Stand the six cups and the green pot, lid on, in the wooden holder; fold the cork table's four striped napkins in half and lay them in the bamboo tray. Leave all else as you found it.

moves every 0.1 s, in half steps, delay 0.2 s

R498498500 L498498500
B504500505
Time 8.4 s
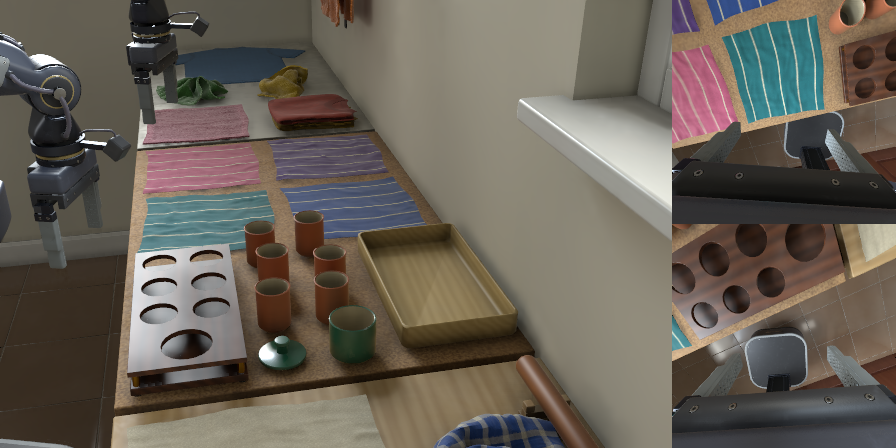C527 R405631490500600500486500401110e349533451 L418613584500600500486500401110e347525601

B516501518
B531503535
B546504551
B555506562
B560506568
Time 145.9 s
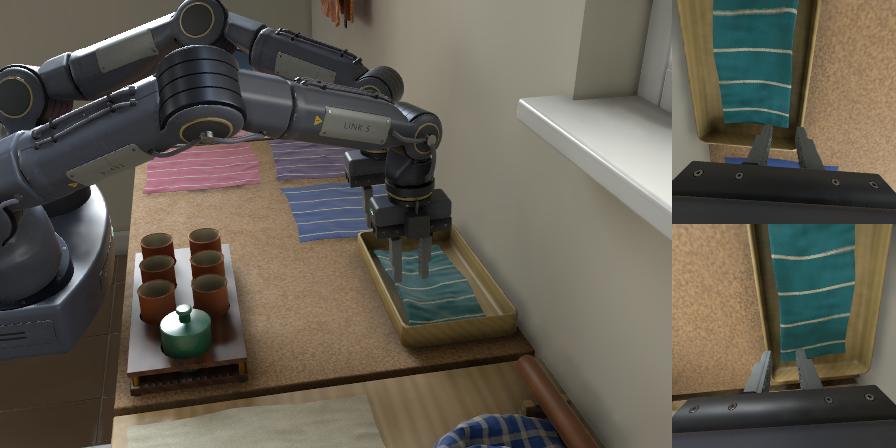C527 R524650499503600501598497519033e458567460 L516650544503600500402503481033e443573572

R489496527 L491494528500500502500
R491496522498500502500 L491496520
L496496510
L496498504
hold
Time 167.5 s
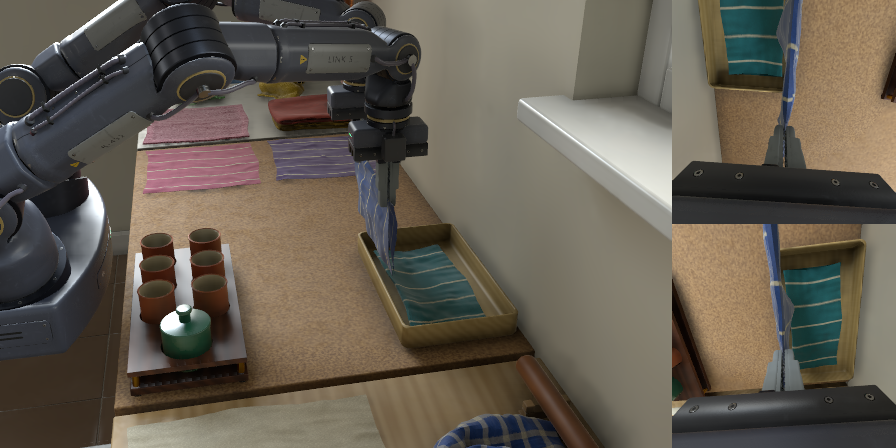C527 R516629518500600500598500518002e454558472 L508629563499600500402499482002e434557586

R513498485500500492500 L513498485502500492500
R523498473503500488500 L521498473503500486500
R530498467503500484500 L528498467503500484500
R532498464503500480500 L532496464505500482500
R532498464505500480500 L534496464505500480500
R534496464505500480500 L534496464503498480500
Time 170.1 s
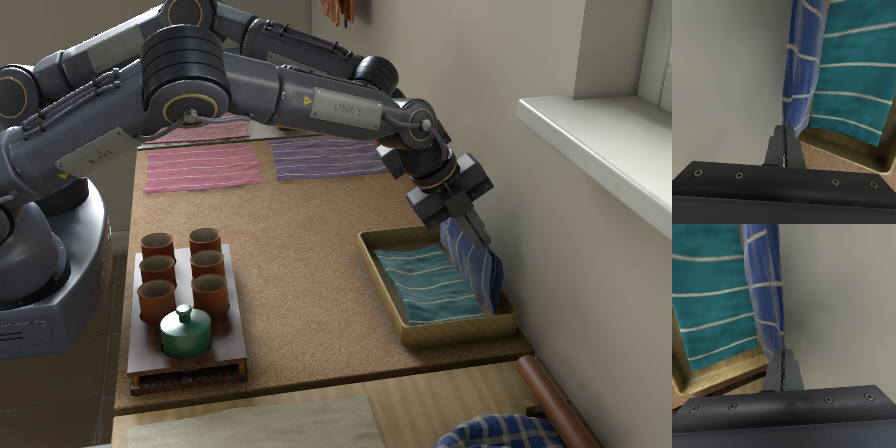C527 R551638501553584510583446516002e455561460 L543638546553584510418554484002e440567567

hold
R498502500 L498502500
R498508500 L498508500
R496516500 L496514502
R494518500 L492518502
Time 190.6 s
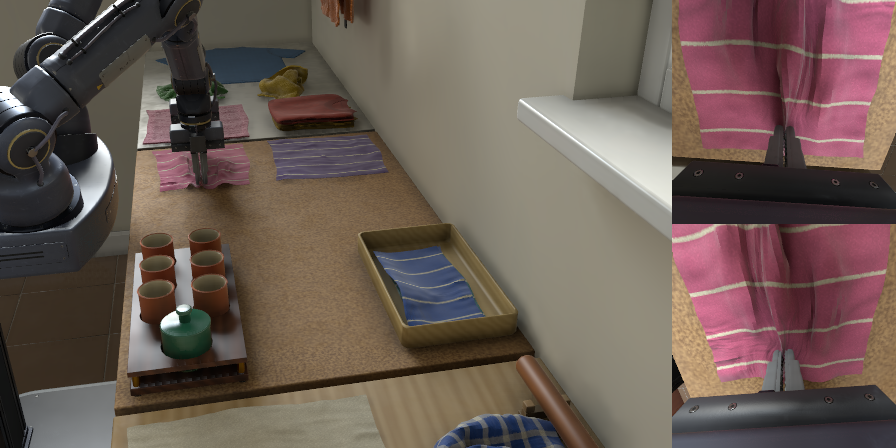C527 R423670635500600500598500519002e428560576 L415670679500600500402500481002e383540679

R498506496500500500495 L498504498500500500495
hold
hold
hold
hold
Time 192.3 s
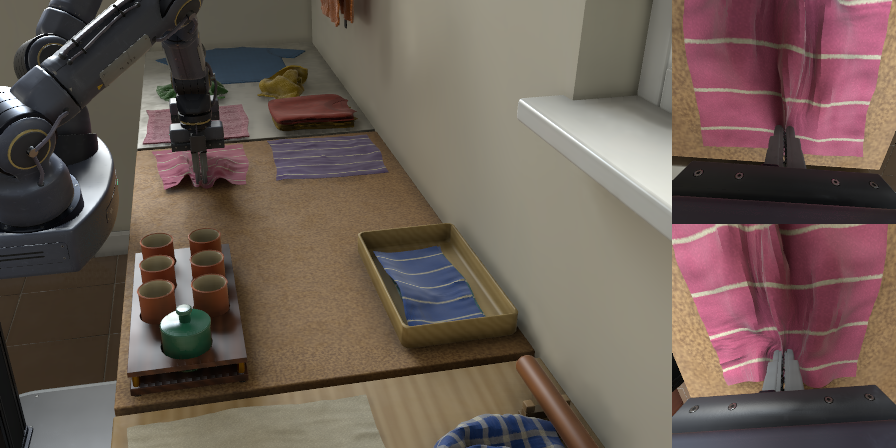C527 R423670635500600500598500519002e428559576 L415670679500600500402500481002e382539679

R498454496498500500500 L498454500
R498456498 L498454500
R500454498 L498452500
R500452496 L500452500
R498452496 L500452498
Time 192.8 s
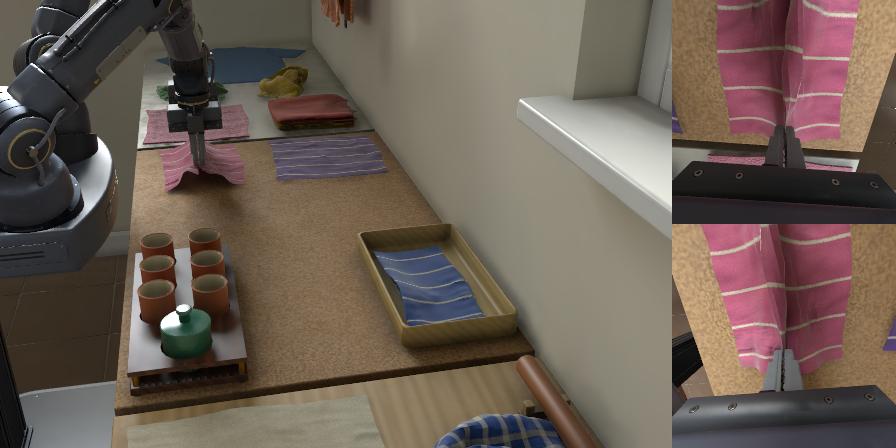C527 R423658635500600500598500519002e426553571 L415658679500600500402500481002e373533675

R498456496 L500454500
R498456498 L500452500500500500500
R500454498 L500452500
R500454494 L500454498
R504456490 L506456492
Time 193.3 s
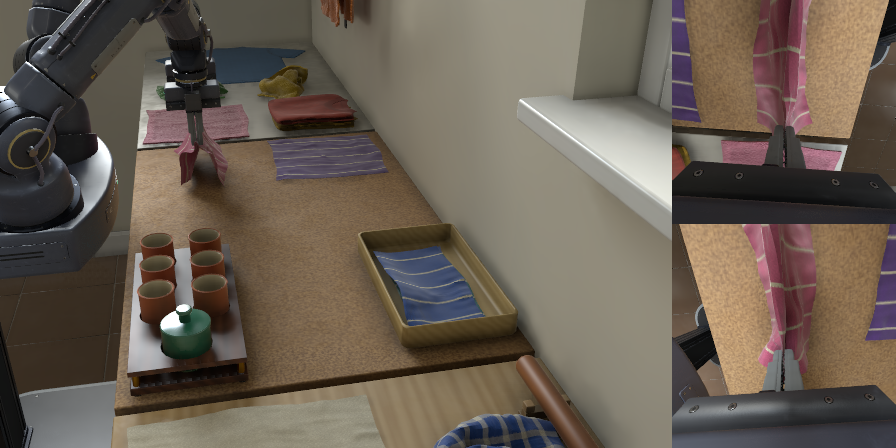C527 R423646635500600500598500519002e424548567 L415646679500600499402500481002e364528670

R511458485 L513456487
R519468477498502500500 L519466479
R525476471 L523474473
R530486465 L528484469
R530490463 L530488467
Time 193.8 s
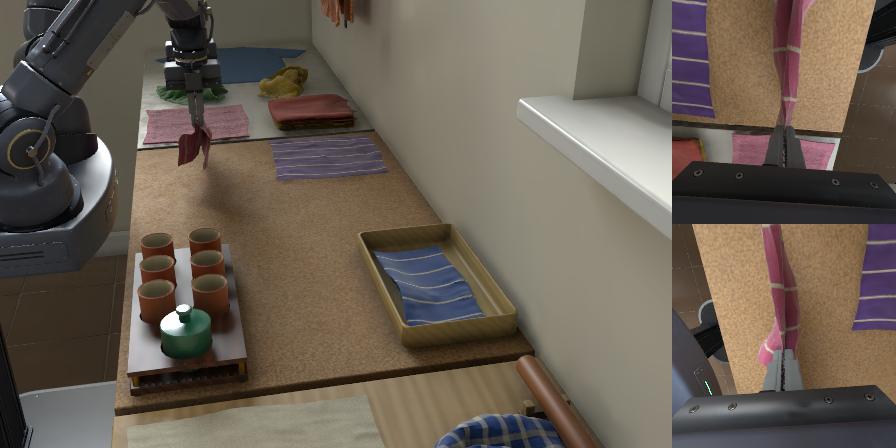C527 R425636632500600500598500518002e423543562 L417636677500600499402500481002e359526666

R530492463 L532492468
R530492463 L532492468
R532492464 L532492466
R532494464 L532492466
R530494465 L532492468
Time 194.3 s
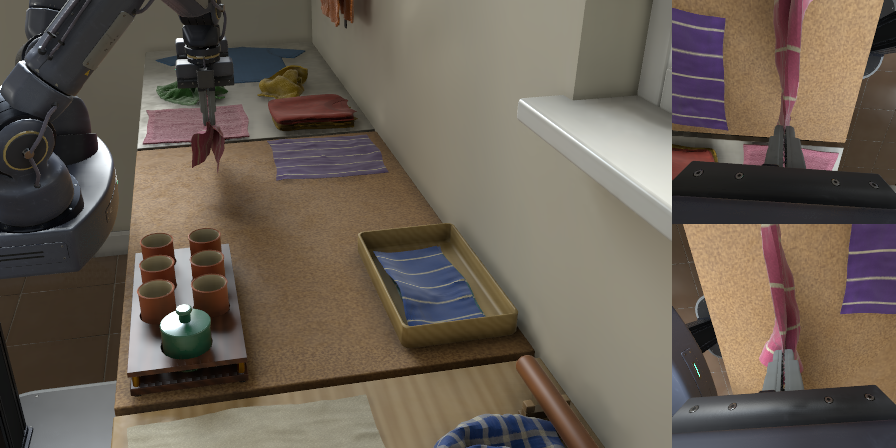C527 R433633624499600500598501518002e425541554 L425633669500600499402500481002e363526667

R530492463e510500468 L530492467
R530492463 L530492465
R532492464 L532492466500500500500
R532492464 L532492466
R530492465 L530492465
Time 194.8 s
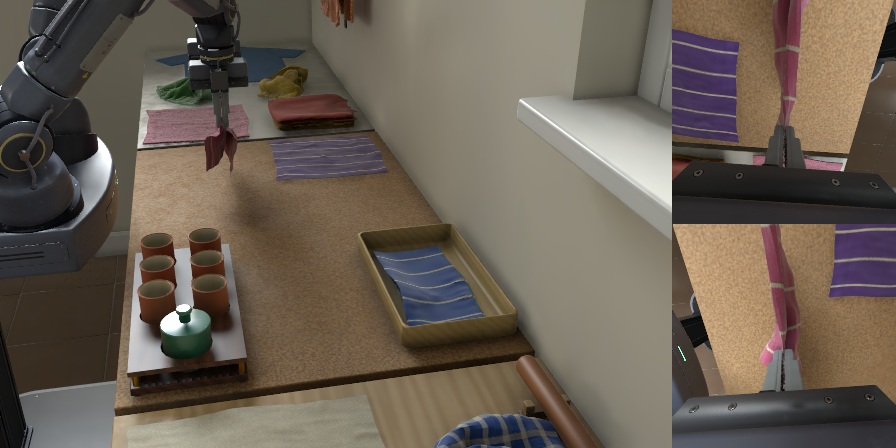C527 R441631615500600500598500518002e426540546 L433631660500600499402500481002e369528667

R530492465 L530492465
R530492465 L530492467
R523494471 L525494473
R517496479 L519496481
R509496488500500498500
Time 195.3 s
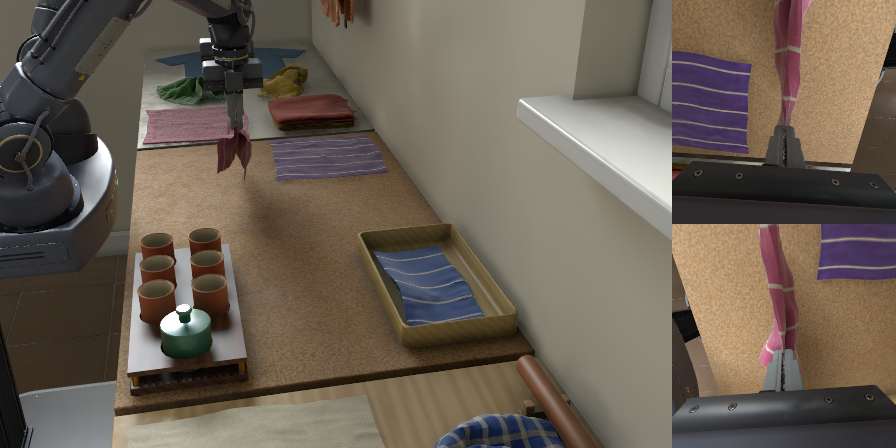C527 R449629607500600499598501518002e427540539 L441629652500600499402499481002e376529666

L502498496
hold
hold
hold
hold
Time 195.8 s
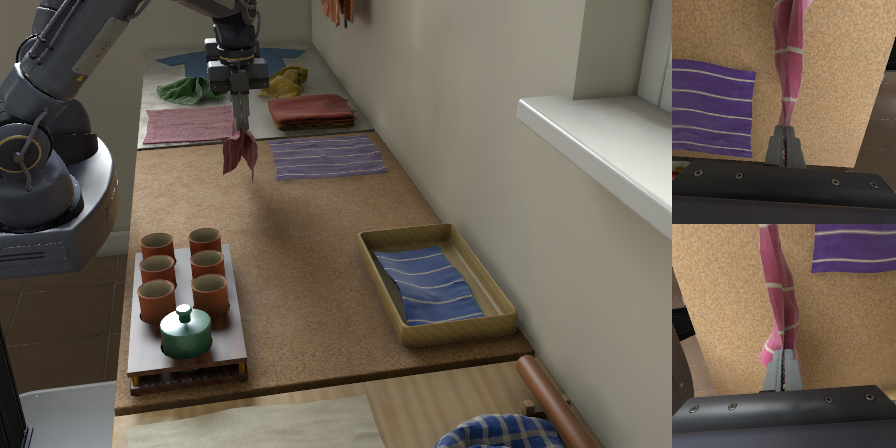C527 R452629604500600500598500518002e427539537 L443629649500600499402500481002e378530666

hold
hold
hold
hold
hold
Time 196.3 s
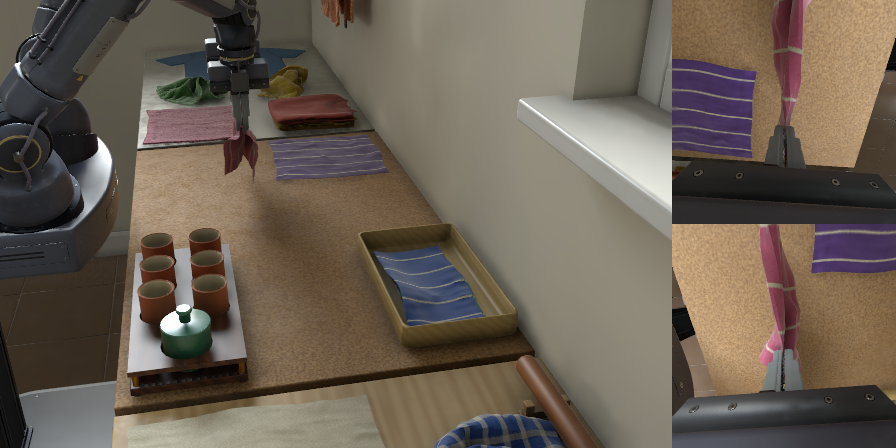C527 R452629604500600500598500518002e427539537 L443629649500600499402500481002e378530666

hold
hold
hold
hold
hold
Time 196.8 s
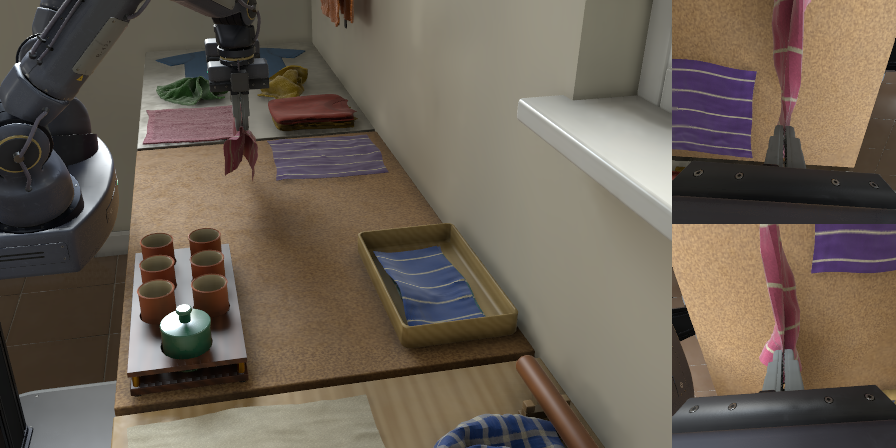C527 R452629604500600500598500518002e427539537 L443629649500600499402500481002e378530666

hold
hold
hold
R498500498500500500509
R498500500
R498498502
R498498504
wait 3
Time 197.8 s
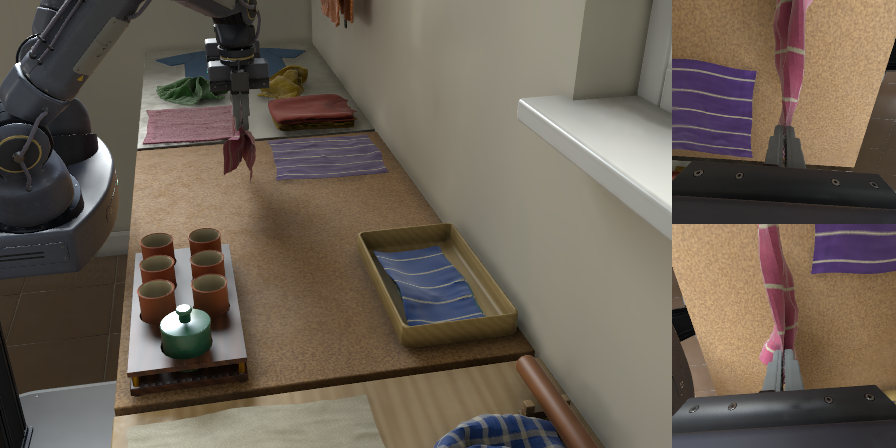C527 R451629605500600500598500518002e427540537 L443629649500600499402500481002e378530666

hold
hold
hold
hold
hold
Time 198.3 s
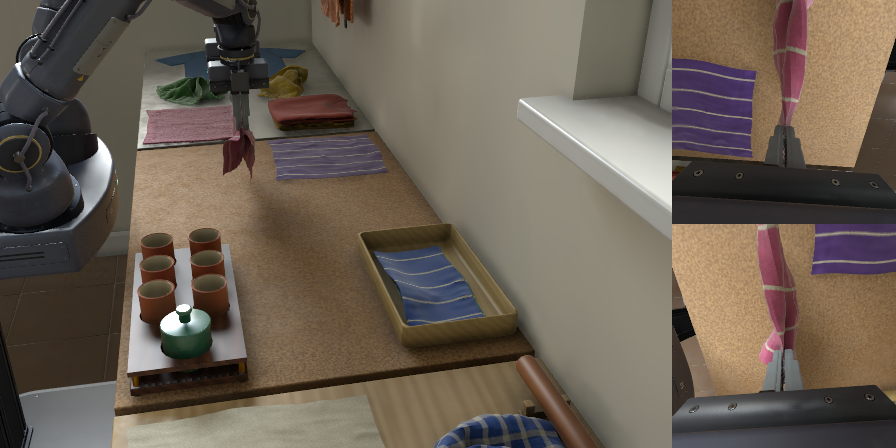C527 R451629605500600500598500518002e427540537 L443629649500600499402500481002e378530666

R505498488500500500507 L507498488500500500507
R513498477 L515498479
R526498463500500498500 L524498465500500498500
R532498458 L530498455
R534498452500500498500 L534498452502500496500
R534498452500500498500 L536498452
